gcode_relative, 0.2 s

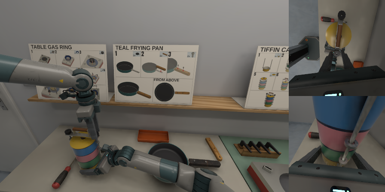R 538 344 26, 16 85 -49, 98 -18 0, 115. L 534 270 250, 0 0 -100, 98 21 0, 35. Base. Head 5 28. Camera 147 10 663, 88 8 -47, 9 -100 0

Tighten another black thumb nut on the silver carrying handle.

T1 G91 G1 X0.0 Y0.0 Z0.0 A0.0 B0.0 C0.0 S104.5
